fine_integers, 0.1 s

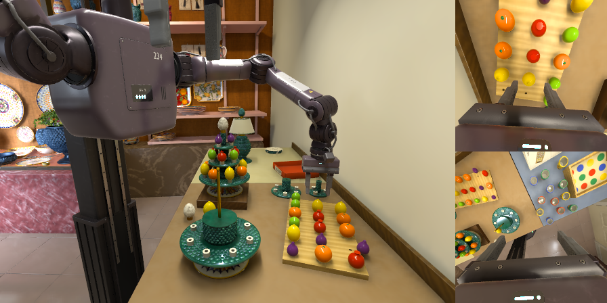R 394 -204 1352, 0 0 -100, 0 -100 0, 110. L 549 312 957, 0 0 -100, -98 -20 1, 55. Base. Camera 562 -474 1290, -39 89 -25, 92 40 -2
39420,-20368,135188,31414,6,-34,11000,54947,31213,95716,24273,-19863,-27,5453,0,0,0

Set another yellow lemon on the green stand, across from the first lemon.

39391,-20427,135193,31425,-1,-16,11000,55444,31641,95445,24269,-20004,41,5453,-3,-12,-1
